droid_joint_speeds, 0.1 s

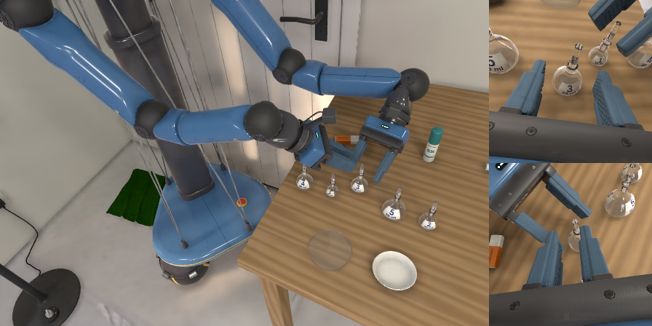R joints -36 37 73 23 -66 151, 605 266 97, 33 69 -65, 90 -44 0, 24. L joints 29 32 69 58 -103 95, 620 308 45, 30 -78 -56, -93 -36 0, 56. Torso joints 621. Camera 1010 -98 693, -65 21 -73, 45 88 -15

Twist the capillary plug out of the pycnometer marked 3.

[0.00, 0.10, -0.28, 0.03, 0.16, -0.08, 0.81, -0.07, -0.02, -0.13, -0.02, 0.14, -0.09, 0.40, 0.000]
